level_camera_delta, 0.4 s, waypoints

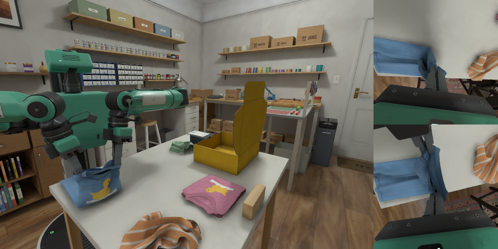R -321 269 471, 20 97 11, 74 -8 -67, 3. L -243 274 558, -7 98 -20, 73 -9 -67, 5. Base. Camera 401, 0 25 97, 100 0 0

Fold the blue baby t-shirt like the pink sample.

R470485528498500496501 L469484528497500497498 B500500500
